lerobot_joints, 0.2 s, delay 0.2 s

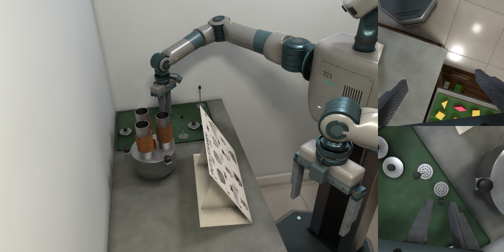R joints 88 92 -99 99 -92 80 -102, 427 -662 161, 0 0 -100, 94 34 0, 30. L joints 114 47 -96 109 -71 96 -118, 547 250 399, 0 0 -100, 0 100 0, 128. Torso joints 752. Base. Camera 1088 548 1050, -44 -69 -58, -82 57 -5
{"right_j1.pos": 88.4, "right_j2.pos": 91.6, "right_j3.pos": -98.8, "right_j4.pos": 98.7, "right_j5.pos": -91.9, "right_j6.pos": 79.6, "right_j7.pos": -102.3, "right_grip.pos": 24, "left_j1.pos": 113.8, "left_j2.pos": 47.1, "left_j3.pos": -95.5, "left_j4.pos": 108.8, "left_j5.pos": -70.8, "left_j6.pos": 96.1, "left_j7.pos": -118.0, "left_grip.pos": 100, "t1.pos": 752.4, "forward.pos": 0.0, "left.pos": 0.0, "turn_left.pos": 0.0}

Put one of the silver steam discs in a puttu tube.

{"right_j1.pos": 86.6, "right_j2.pos": 91.0, "right_j3.pos": -100.0, "right_j4.pos": 98.2, "right_j5.pos": -92.3, "right_j6.pos": 76.6, "right_j7.pos": -102.1, "right_grip.pos": 24, "left_j1.pos": 113.8, "left_j2.pos": 47.1, "left_j3.pos": -95.5, "left_j4.pos": 108.8, "left_j5.pos": -70.8, "left_j6.pos": 96.1, "left_j7.pos": -118.0, "left_grip.pos": 100, "t1.pos": 752.4, "forward.pos": 0.0, "left.pos": 0.0, "turn_left.pos": 0.0}
